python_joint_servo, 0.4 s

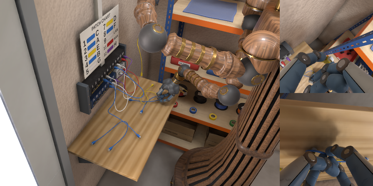R joints -89 62 130 124 -17 -71 -105, 513 -99 30, 41 16 -90, 59 71 39, 0, tips 0 22 145, 11 0 179, 0 13 167, -10 -1 178. L joints 26 107 -75 96 -71 62 -13, 677 -157 664, 17 -63 -76, -1 -77 63, 0, tips 0 -21 146, 15 0 181, 0 25 104, -13 0 181. Torso joints 479. Base. Camera 266 1226 1254, 22 -72 -66, -94 -34 5
right.servo_j([-1.554, 1.084, 2.271, 2.158, -0.303, -1.235, -1.838])
right.gripper.move(0.000)
right.move_thumb(0.000, 0.022, 0.145)
right.move_index(0.011, 0.000, 0.179)
right.move_middle(0.000, 0.013, 0.167)
right.move_ring(-0.010, -0.001, 0.178)
left.servo_j([0.456, 1.866, -1.301, 1.681, -1.239, 1.090, -0.221])
left.gripper.move(0.000)
left.move_thumb(0.000, -0.021, 0.146)
left.move_index(0.015, 0.000, 0.181)
left.move_middle(0.000, 0.025, 0.104)
left.move_ring(-0.013, 0.000, 0.181)
torso.move(0.479)
base.move(0.000, 0.000, 0.000)

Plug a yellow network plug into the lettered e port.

right.move_thumb(0.000, 0.020, 0.150)
right.move_index(0.005, 0.000, 0.176)
right.move_middle(0.000, -0.001, 0.157)
right.move_ring(-0.004, 0.000, 0.175)
left.servo_j([0.500, 1.862, -1.283, 1.739, -1.230, 1.088, -0.214])
left.move_thumb(0.000, -0.026, 0.140)
left.move_index(0.000, 0.001, 0.173)
left.move_middle(0.000, 0.025, 0.111)
left.move_ring(0.001, -0.002, 0.173)
